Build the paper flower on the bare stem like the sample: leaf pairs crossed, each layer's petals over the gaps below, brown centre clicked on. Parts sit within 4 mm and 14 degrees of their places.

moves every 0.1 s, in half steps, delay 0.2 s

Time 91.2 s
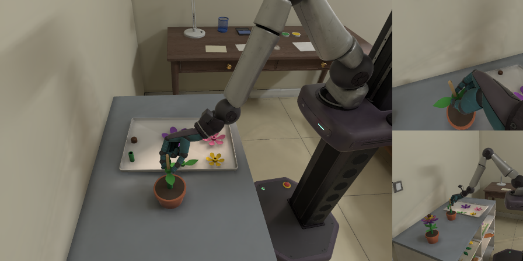C542 R483641369471569434409500540007t515531625i515563626m507544568r490541560l478540554e557529421

hold
hold
R502502502
hold
hold
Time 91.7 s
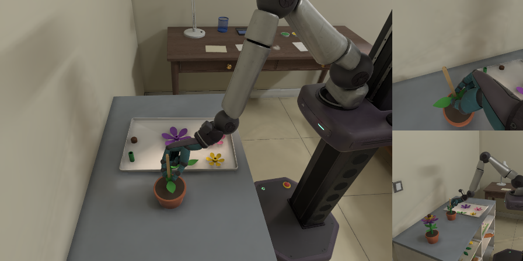C542 R483649369470569433409500541007t515531625i515563626m507544568r490541560l478540554e551537420

Rt500503499i500496499
Rt500499500i500499500
Rt500498500i500502500
Rt500496500i500504500
Rt500492500i500507500m500500502r500500502l500500501
Rt500494500l500499502
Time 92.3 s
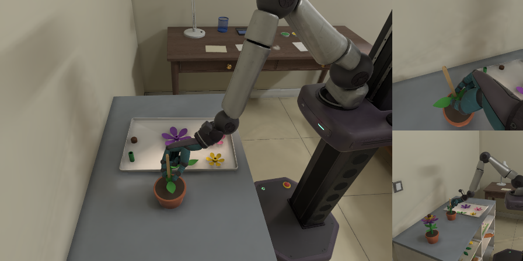C542 R483649369470569434409500541009t515530625i515564626m507544568r490541560l478540554e551537420

Rt500497500i500503500l501499504
Rm500500502r500500502l501499504
Rm500500502r500500502l501499502
Rr500500502l500500502
Rm499500502r500500502
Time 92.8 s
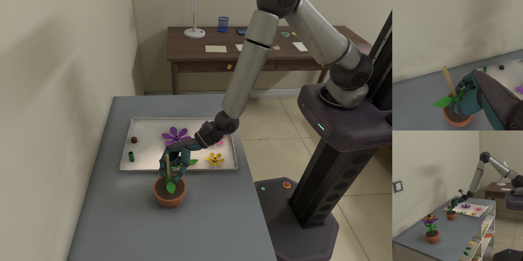C542 R483649369470569434409500541018t515524625i515570626m507544570r490541563l479539558e551537420

Rm499500502
R503490508m500500502
R510476521m500500502r500499501
R516460534
R523452547
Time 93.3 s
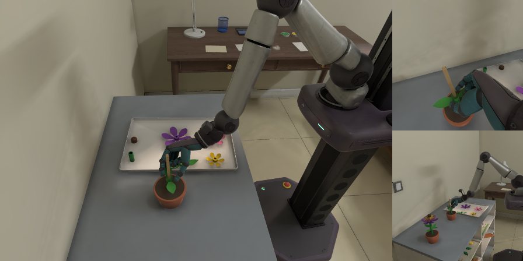C542 R483649369470569434409500541018t515524625i515570626m506543573r490541565l478539560e551537420

R532456563496502501500
R543470584492508503500
R553492602487518506500
R559518613481528509500e490516561
R557544614483536509500
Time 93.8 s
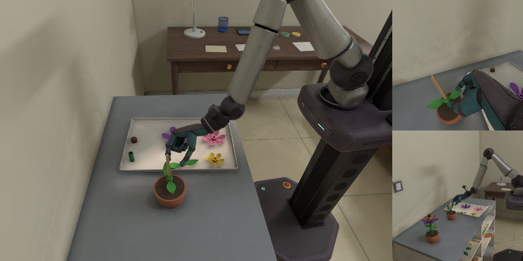C542 R488642380468567433410500543018t515524625i515570626m506543574r490540566l478539560e556530428

R549568607491542506500
R539586597502544498500
R528598588511540492500
R519594574514532487500
R511580561512522490500
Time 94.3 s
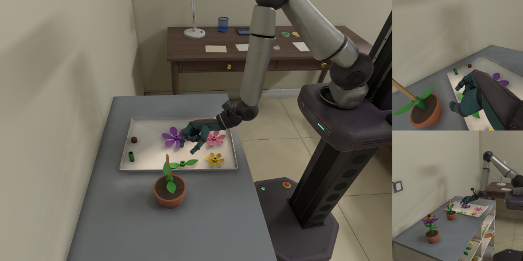C542 R496652401450561439423500563018t515524625i515570626m506543574r490540566l478539560e552536436

R507556541509514492500
R504532524
hold
hold
hold
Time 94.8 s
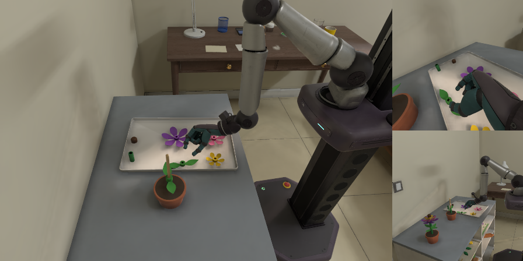C542 R498665411447568450431500573018t515524625i515570626m506543574r490540566l478539560e545546435

hold
R495510495
R488520488
R480532479
R475540476
R475540476
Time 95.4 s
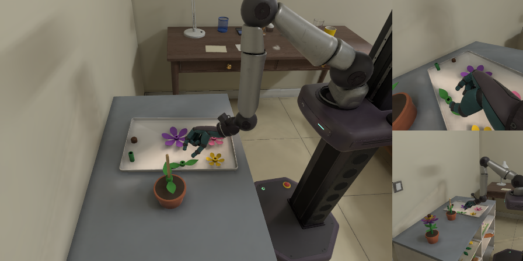C542 R497667410447568450431500573018t515524625i515570626m506543574r490540566l478539560e544548434

R478538478
R482530481
R487522486
hold
hold
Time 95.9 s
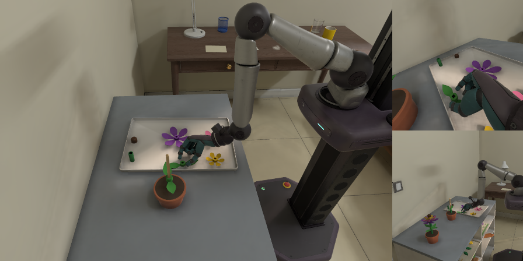C542 R492674406447568450431500573018t515524625i515570626m506543574r490540566l478539560e541555431

hold
hold
Rt500507500i500493500
hold
Rt500507499i500493499
Rt500506499i501493499
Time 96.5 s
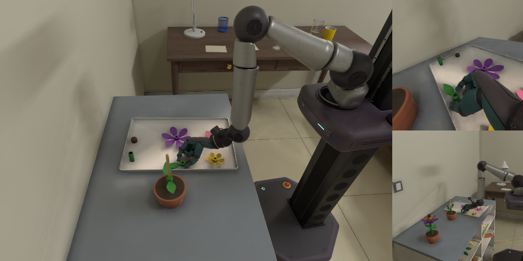C542 R492675405447568450432500573014t515527625i515567626m506543574r490540566l478539560e540557431

Rt500503500i500495500
Rt500504499i500495499m500500499l501500499
Rt500505498i500494498m500500497r500500497l501500497
Rt500508498i501492498
Ri501493498m500500497r500500497
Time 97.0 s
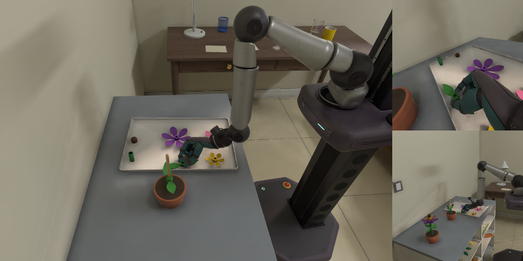C542 R492675405447568450432500573007t515530625i515562626m506543573r490540566l479539559e540557431

Rm500500497r500500497l500501498
hold
hold
R500482500t501508498m500500498r500501499l500501499
R500460500
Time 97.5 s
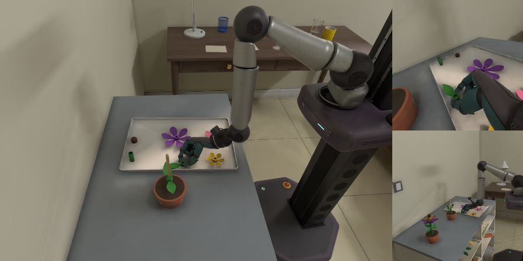C542 R492675405447568450432500573007t515531625i515562626m506544569r490540561l479540556e540557431

R495426497
R493400493
R488380488
R485368482
R481364475
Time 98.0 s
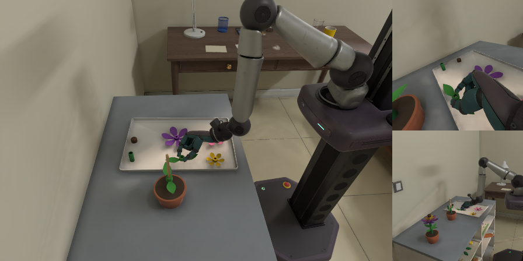C542 R491665404447568450432500573007t515531625i515562626m506544568r490541560l478541555e544549431

R480362467
R479366459
R477368451
R477374439
R477382429
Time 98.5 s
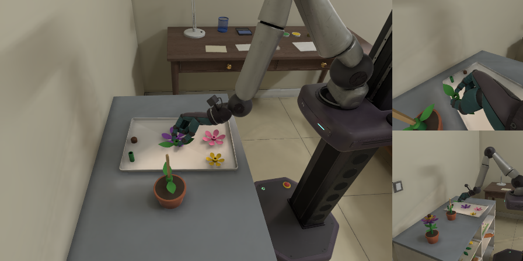C542 R487639399447568450432500573007t515531625i515562626m506544568r490541560l478541555e559527427

R481398416
R485418405500502500500
R492446400
R496472399
R503494414
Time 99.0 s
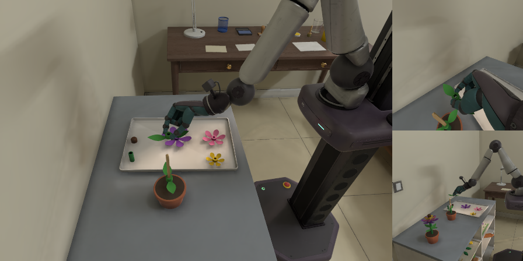C542 R482619384447568450432500573007t515531625i515562626m506544568r490541560l478541555e573515418

R506508432
R507508458
hold
hold
hold
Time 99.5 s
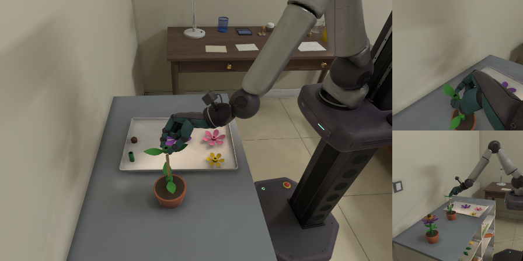C542 R483618369447569451432500574007t515531625i515562626m506544568r490541560l478541555e574516409

hold
R504506501498502500500
R504512501500504500500
R504522501
R504530501
R503548504
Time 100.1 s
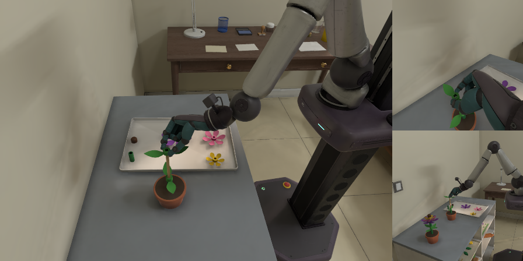C542 R483620368446568451433500574007t515531625i515562626m506544568r490541560l478541555e573517408

R503566504
R502586502
R502598502
R502600502
R502590502
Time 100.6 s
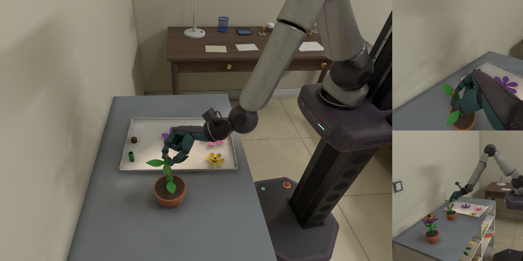C542 R483631369446569452434500575007t515531625i515562626m506544568r490541560l478541555e567522406

R502568502
R502542502
R502520502
hold
hold
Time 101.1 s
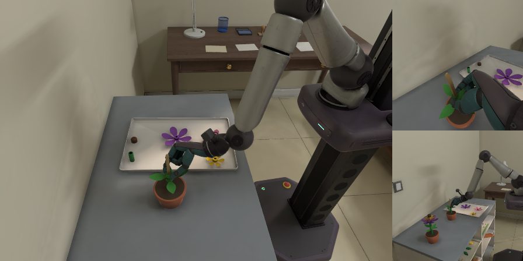C542 R483645368446569452434500575007t515531625i515562626m506544568r490541560l478541555e557533403

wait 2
Rt501504499i501496499
Rt500499500i500499500
Rt500498500i500502500
Rt500496500i499504500
Rt500492500i499508500m500500502r500500501l500499501
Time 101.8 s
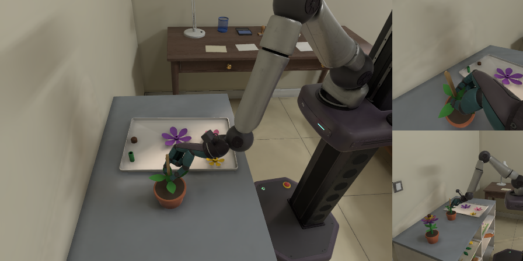C542 R483646368446569452434500575008t515530625i515563626m506544568r490541560l478541555e557534402

Rt500494500i500507500m500499503r500499503l500499503
Ri500504500m500500505r500499504l501498503
Rm500500504r500500504l501499503
Ri500499500r500500502
Rm500500502r500500502
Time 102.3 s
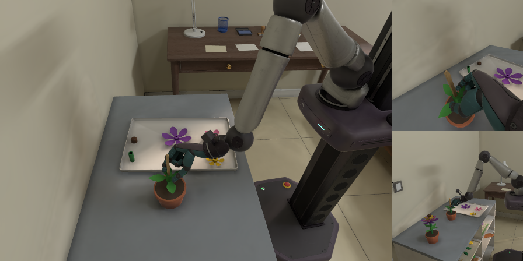C542 R483646368446569452434500575019t515524625i515571626m506543571r490540564l478539558e557534402

Rl500500501
hold
R507490507
R515476516
R525464524
R528458532
R522458543498500500500
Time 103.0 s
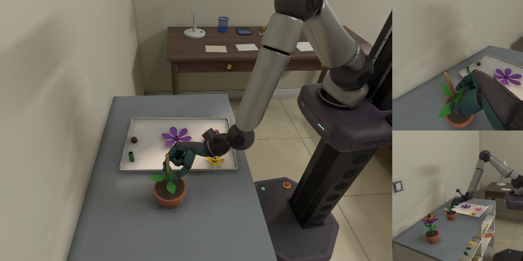C542 R484644369446569452434500575019t515523625i515570626m506543574r490540566l479539560e557533403

R508462559498500502500
R488470581497500505500
R466480604493500507500
R445498615490502510500
R430514618488502512500
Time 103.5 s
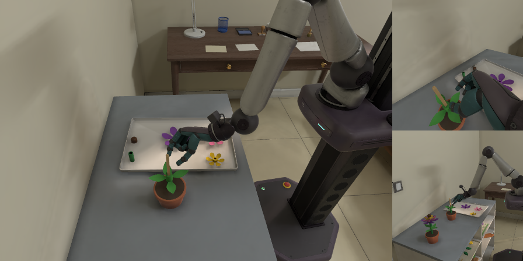C542 R486637379445567451434500575019t515523625i515570626m506543574r490540566l479539560e562526409

R418534610488502514500
R412552599488500514500
R410568589490500512500
R411580581
R414586574
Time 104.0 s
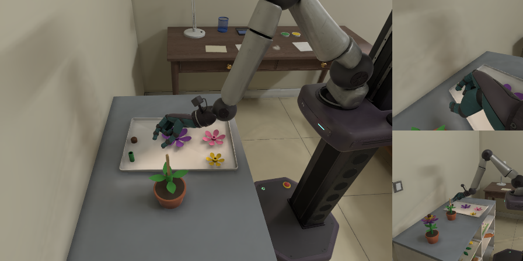C542 R471642400439559447434500575019t515523625i515570626m506543574r490540566l479539560e554532424

R419588569
R430580561
R446566550
R464544535
R481524520
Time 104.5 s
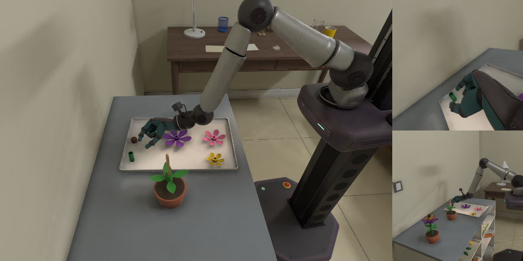C542 R455658413438556445434500575019t515523625i515570626m506543574r490540566l479539560e543551435

hold
R499502504500502500500
hold
hold
hold
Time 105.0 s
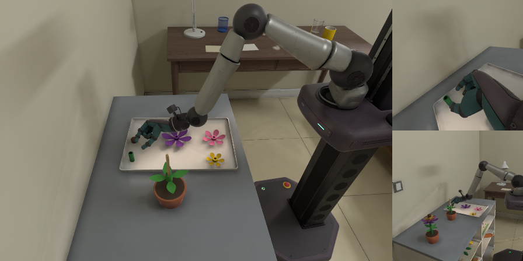C542 R451662416438556446434500575019t515523625i515570626m506543574r490540566l479539560e540558437

R493506493
R485514484
R475524476
R470528471
R470530469
R473528472
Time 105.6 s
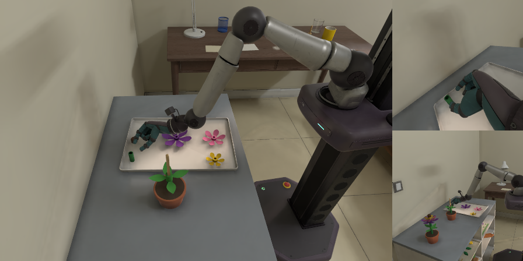C542 R449664415438556446435500576019t515523625i515570626m506543574r490540566l479539560e539560436

R478522478
R483516485
hold
hold
hold
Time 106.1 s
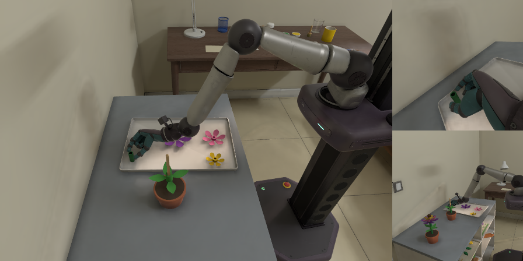C542 R444669410438556446435500576019t515523625i515570626m506543574r490540566l479539560e537567432

hold
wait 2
R502498500t500506500i500493500
hold
Rt500506500i500492500
Rt500505500i501492500
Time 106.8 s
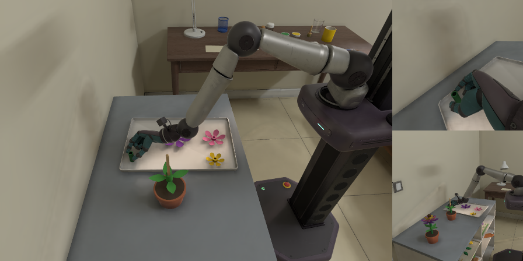C542 R443670409438556446435500576015t515526625i515567626m506543574r490540566l479539560e537568431

Rt500505500i501492500
Rt500505500i501492500
Rt500504499i500494498
Rt501505498i501494497m500500498r500500498l500501498
Rm500500497r500500497l501500497
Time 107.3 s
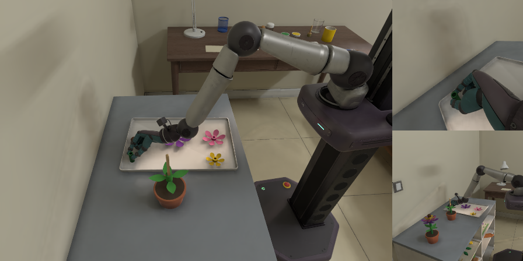C542 R443670409438556446435500576006t515530625i516560627m506543574r490540566l479539560e537567431

Rm500500497
Rt500505499m500500497r500500497l500500498
hold
hold
R504480497m500500498r500501499l500501499
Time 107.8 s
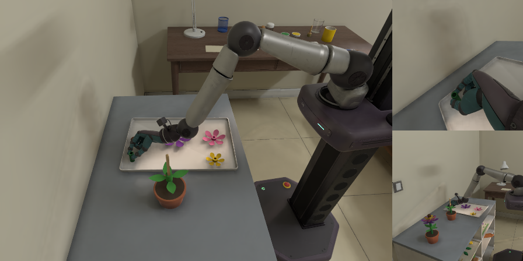C542 R443670409438556446435500576006t515530625i516559626m507543570r490540562l479539556e537567431

R507456495
R517424483500498500500
R529398470500496500500
R541384456500494500500
R548376449498492498500
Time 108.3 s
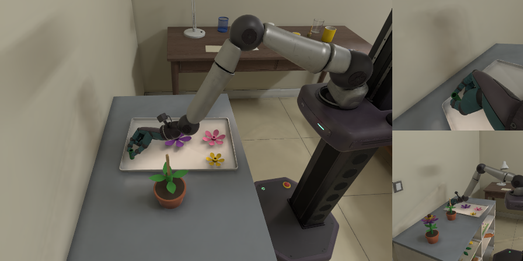C542 R444663408438557446434500575006t515530625i516559626m507544568r490541561l478540555e538563431

R555374444498490498500
R559374441498488498500
R562376438500486498500
R564378436499484496500
R565382434499484496500
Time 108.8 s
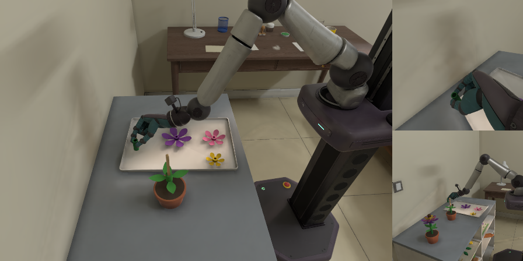C542 R454640397441556442430501572006t515530625i516559626m507544568r490541561l478540555e547541428

R569386431497484496500
R575396428497486496500
R580410425498486498500
R584436422500490498500
R584462422500492498500
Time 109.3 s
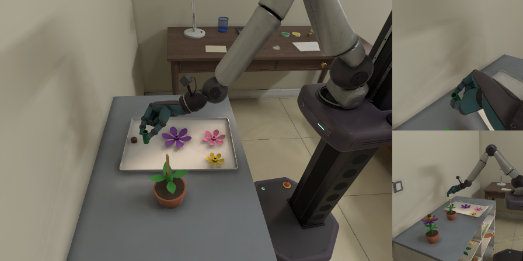C542 R467618384449557436424504565006t515530625i516559626m507544568r490541561l478540555e563523424

R573486432500494498500
R560500447
R539504467
hold
Rt501506498i500496499
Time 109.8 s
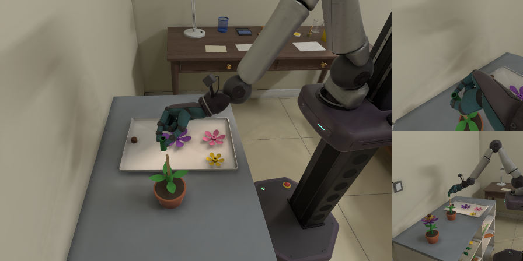C542 R481613370452558434421505561006t515530625i516559626m507544568r490541561l478540555e574515417

hold
hold
hold
R505506503
R505512503
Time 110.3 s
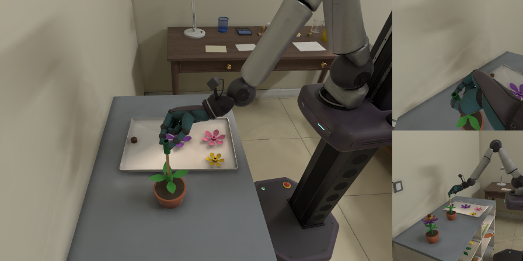C542 R482613369453558433421505561006t516531624i516559626m507544568r490541561l478540555e575514416

R505522503
R503530504
R503544504
R502560502
R502576502
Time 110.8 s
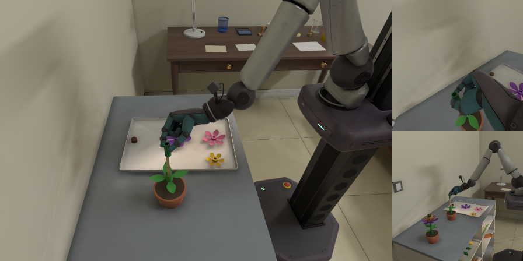C542 R483617369453558433421505561006t516531624i516559626m507544568r490541561l478540555e573516416

R502586502
R504588501
R504580501
R504558501
R502538502
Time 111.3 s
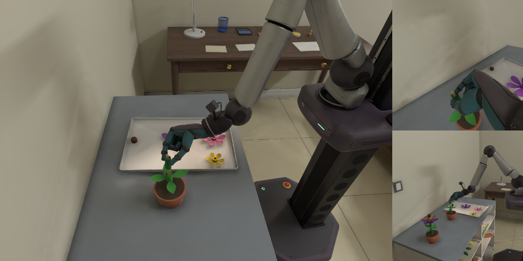C542 R483631369453558433421505561006t516531624i516560626m507544568r490541561l478540555e562524415

hold
hold
hold
hold
hold
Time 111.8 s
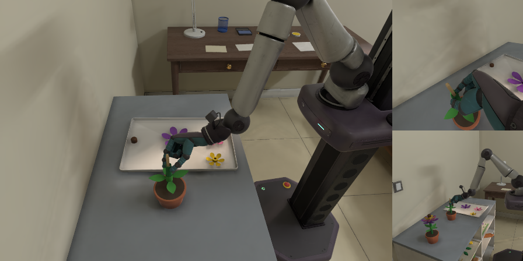C542 R483638369453558433421505561006t516531624i515560626m507544568r490541561l478540555e557530415

Rt500502499i501497499
Rt499500500i500499500
Rt500498500i500502500
Rt500496500i499504500
Rt500489500i499513499m500500502r500500501l500500501
Rt500492500i499513499r500500502l501499502
Rt500496500i500508499m500500502l501499503
